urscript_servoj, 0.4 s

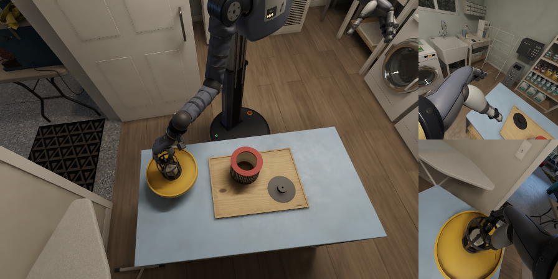R joints 5 15 60 98 -21 -82 55, 258 -696 1031, 17 -10 -98, -41 -91 3, 14, tips 16 34 123, 25 64 124, 7 62 122, -10 43 56, -22 42 51. L joints 77 45 -59 140 43 -91 126, 477 78 1380, 39 -65 -65, -88 -47 -5, 96, tips 15 12 123, 21 -106 124, 4 -106 125, -13 -107 122, -28 -104 102. Torso joints 920. Base. Camera 702 -729 1863, -43 25 -87, 60 80 -6
servoj([0.0817, 0.2638, 1.0412, 1.7114, -0.3640, -1.4292, 0.9589]) # right
rq_move(217) # right
set_thumb([0.016, 0.034, 0.123]) # right
set_index([0.025, 0.064, 0.124]) # right
set_middle([0.007, 0.062, 0.122]) # right
set_ring([-0.010, 0.043, 0.056]) # right
set_little([-0.022, 0.042, 0.051]) # right
servoj([1.3467, 0.7923, -1.0267, 2.4454, 0.7436, -1.5825, 2.2024]) # left
rq_move(0) # left
set_thumb([0.015, 0.012, 0.123]) # left
set_index([0.021, -0.106, 0.124]) # left
set_middle([0.004, -0.106, 0.125]) # left
set_ring([-0.013, -0.107, 0.122]) # left
set_little([-0.028, -0.104, 0.102]) # left
set_torso([0.920])
set_base([0.000, 0.000, 0.0000])

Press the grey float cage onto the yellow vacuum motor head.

servoj([0.0917, 0.2738, 1.0449, 1.7226, -0.3545, -1.4727, 0.9376]) # right
rq_move(254) # right
set_thumb([0.020, 0.067, 0.107]) # right
set_index([0.022, 0.048, 0.119]) # right
set_middle([0.005, 0.049, 0.117]) # right
set_ring([-0.011, 0.042, 0.056]) # right
servoj([1.3499, 0.7893, -1.0260, 2.4439, 0.7461, -1.5854, 2.2023]) # left
set_base([0.000, 0.000, 0.0005])
